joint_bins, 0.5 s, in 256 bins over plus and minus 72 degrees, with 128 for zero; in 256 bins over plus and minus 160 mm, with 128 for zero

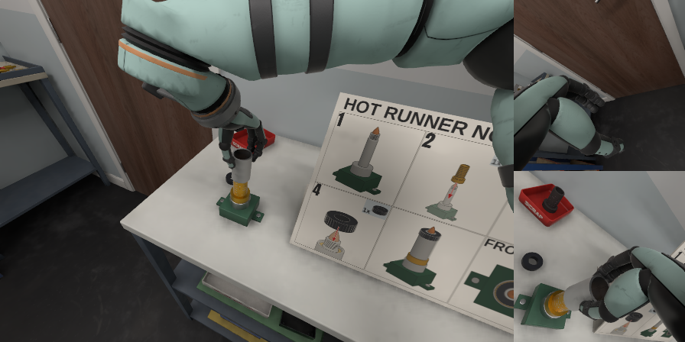R joints 146 42 -102 96 -122 129 -95, 521 -75 155, -3 -1 -100, 50 -87 0, 30, tips 13 19 104, 18 62 105, 4 61 105. L joints 90 91 -36 103 119 -106 70, 562 340 202, 0 0 -100, -100 0 0, 51, tips 13 -7 105, 18 -71 106, 3 -71 105. Torso joints 116. Base. Head -14 24. Camera 247 -21 373, 72 -23 -66, -23 -97 8

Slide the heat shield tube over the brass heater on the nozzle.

119 127 129 134 125 122 140 48 127 129 127 128 128 128 128 127 128 128 128 128 128 128 128 128 161 128 128 128 128 128 128 128 128 128 128 128 128 128 128 128
